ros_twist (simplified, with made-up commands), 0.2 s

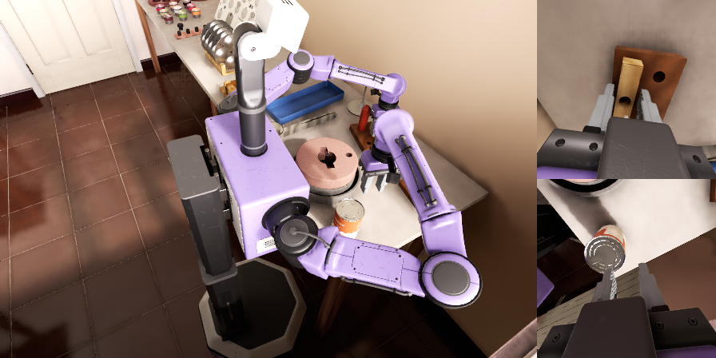R 340 -139 214, 0 0 -100, 98 -21 0, 33. L 631 196 56, 0 0 -100, -98 22 0, 34. Base. Camera -124 -563 886, 23 62 -75, 93 -36 0

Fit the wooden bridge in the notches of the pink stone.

right_twist: {linear: {x: 0.000, y: 0.000, z: 0.000}, angular: {x: 0.00, y: 0.00, z: 0.00}}
right_gripper: {position: 0.033}
left_twist: {linear: {x: 0.000, y: 0.000, z: 0.000}, angular: {x: 0.00, y: 0.00, z: 0.00}}
left_gripper: {position: 0.000}
cmd_vel: {linear: {x: 0.000, y: 0.000}, angular: {z: 0.00}}
